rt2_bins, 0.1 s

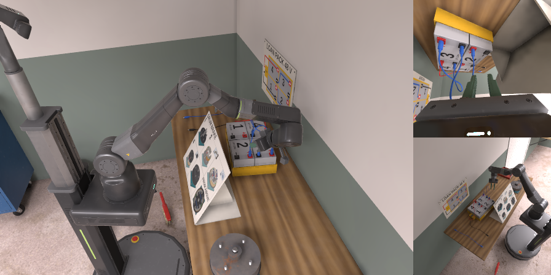R 614 142 229, -48 60 -63, -78 -63 -1, 25. Base. Camera 525 -834 1013, -9 79 -61, 100 7 -6

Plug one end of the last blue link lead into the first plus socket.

0 116 140 139 126 129 138 198 128 128 128
